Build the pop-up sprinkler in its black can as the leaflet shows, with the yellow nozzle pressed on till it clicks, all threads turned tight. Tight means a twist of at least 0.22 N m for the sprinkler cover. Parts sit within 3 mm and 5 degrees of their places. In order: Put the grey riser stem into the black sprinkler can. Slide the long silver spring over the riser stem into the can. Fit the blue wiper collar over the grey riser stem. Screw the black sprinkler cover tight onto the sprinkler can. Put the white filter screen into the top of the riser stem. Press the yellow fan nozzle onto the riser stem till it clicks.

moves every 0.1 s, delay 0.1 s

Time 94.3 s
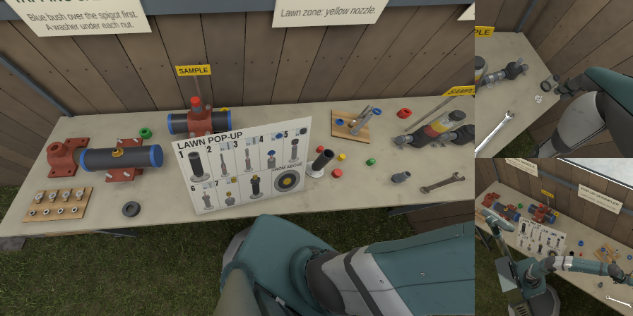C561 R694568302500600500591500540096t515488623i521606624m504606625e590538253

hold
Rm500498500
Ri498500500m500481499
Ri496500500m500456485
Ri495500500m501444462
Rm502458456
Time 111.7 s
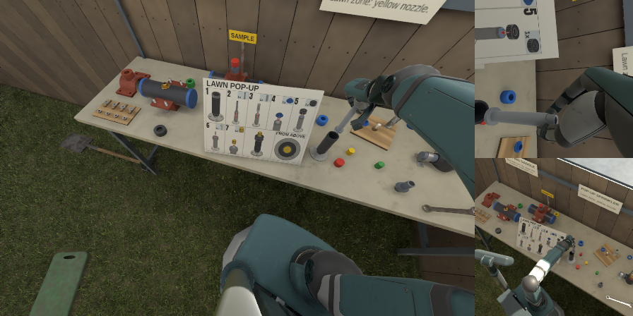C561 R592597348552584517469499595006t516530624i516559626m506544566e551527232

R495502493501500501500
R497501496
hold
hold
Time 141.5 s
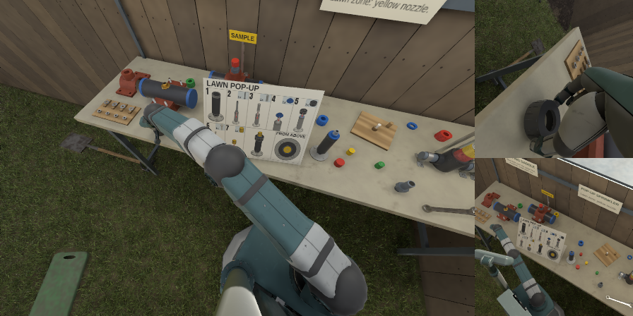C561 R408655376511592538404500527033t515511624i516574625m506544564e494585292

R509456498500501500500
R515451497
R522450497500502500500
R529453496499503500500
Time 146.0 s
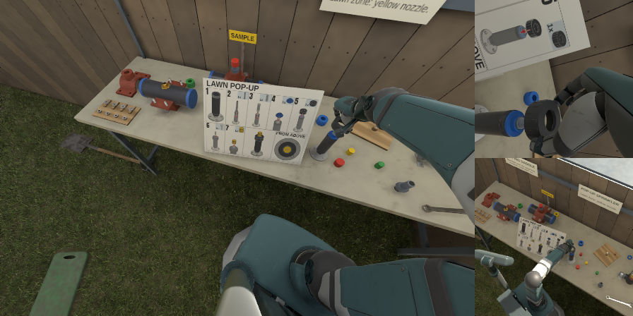C561 R590614348539592508482499598033t515511624i516574625m506545563e553527240

R503513499
R502513499
R501515499
R500515500
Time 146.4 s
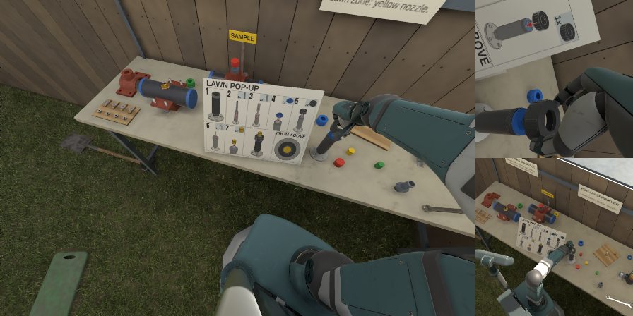C561 R591619347539592507484499599033t515511624i516574625m506545563e554527243

R500513500
R500512499
R500510500
R500507500
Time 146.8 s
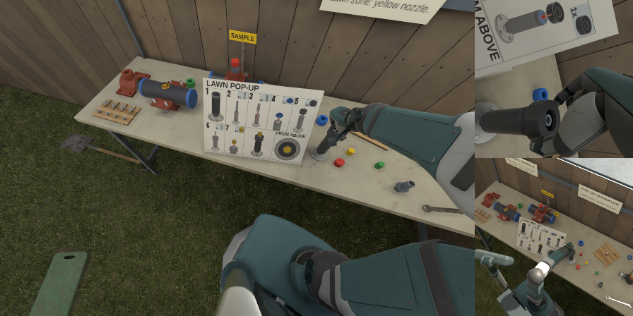C561 R591625347539592507484500599033t515511624i516574625m506545563e555528246

R500504500
hold
hold
hold
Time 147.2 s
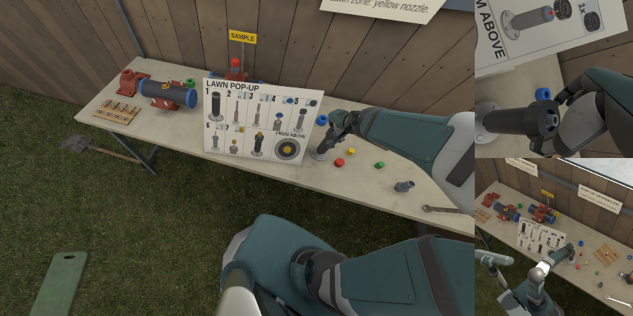C561 R591626347539592507484499599033t516511624i516574625m506545563e555528246

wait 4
R500500499499506505500
R500500499498511510500
R501499500498513512500t503516498i501483496
R501499500499514512500
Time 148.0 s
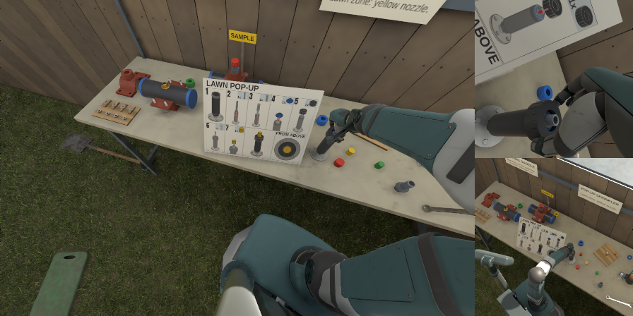C561 R590627347529596501496500600033t514511624i515575625m506545563e556528247

R501499500500515511500
R502499499501515511500
R502499499501515511500
R501499499502515510500
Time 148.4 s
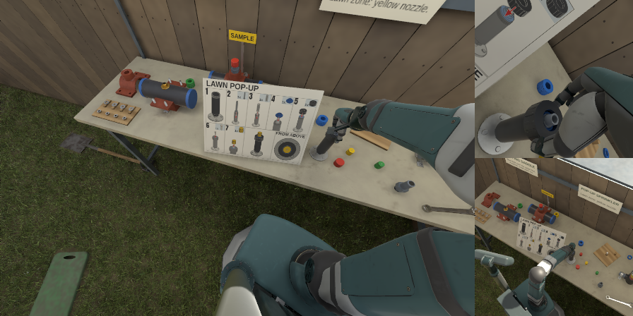C561 R591627347513599498518500598033t514511624i514575625m506545563e556528248

R501500499503515510500
R501500499503514509500
R500500499501509506500
hold
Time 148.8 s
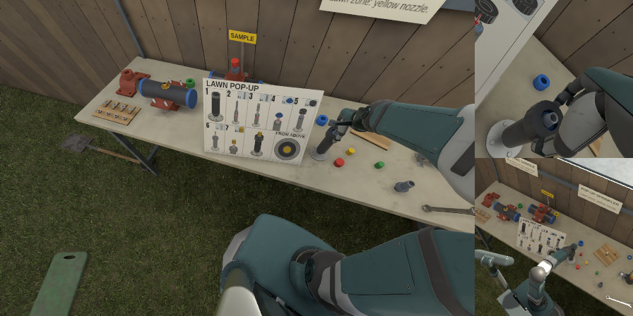C561 R591627347501600500535500594033t514512624i514575625m506545563e557528248

R499499500500501501500
hold
hold
R503498492499502501500t504512499i502487498
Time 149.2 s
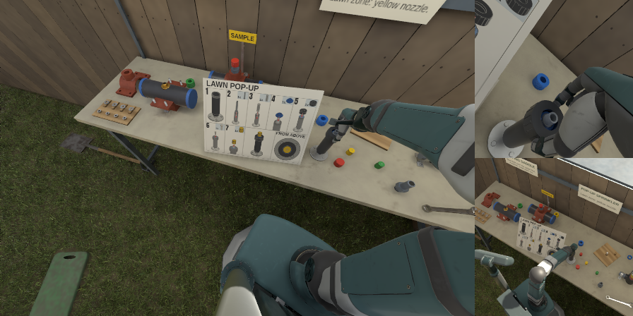C561 R591627347500600500536500593033t514512624i514575625m506545563e557528248

R506496485497503501500t501504500i500496500
R507496479496503502500t498497500i499500500
R505497475496503502500t496492500i500499499
R499498475496502502500t498490500i501499499
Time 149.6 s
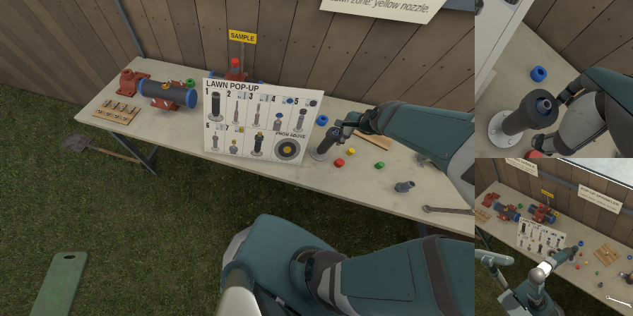C561 R594626339498600496541505591037t515512624i513584625m506545563e555528244

R493498477496501501500t500492500i503505500m500499505
R486499480497499501500t501496500m500498507
R480499484499497500500t501499500i504503500m500498508
R477500492500495500500m500500506
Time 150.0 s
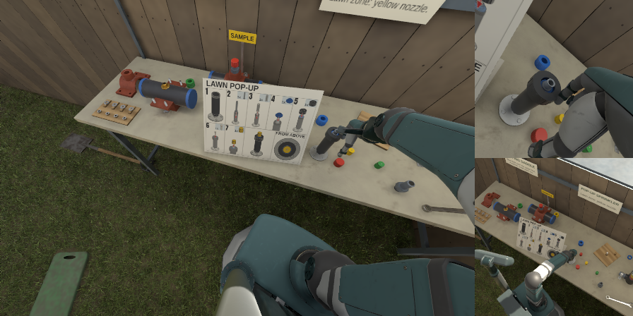C561 R590625331496600492541508591045t515505624i512588625m506543569e552527237

R476500501500493500500i505501500m500501504
R478500511500493500500i505505501m500501503
R482501516500494500500i504509501
R488501521500495500500i502512500
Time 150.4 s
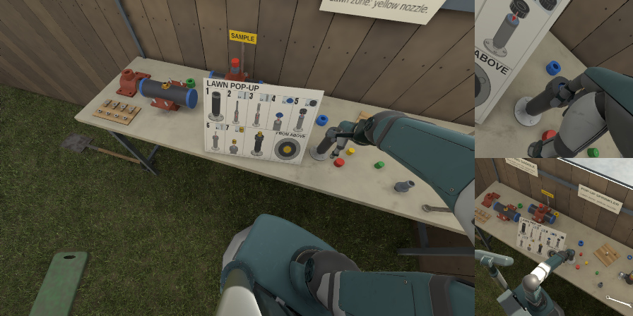C561 R582625333497600492533508594041t515506624i518580626m506543574e552527236

R495501523499496500500i501513499
R504501523499499500500i500515499
R510501519500501500500i499512499
R515501514501503500500i498508499
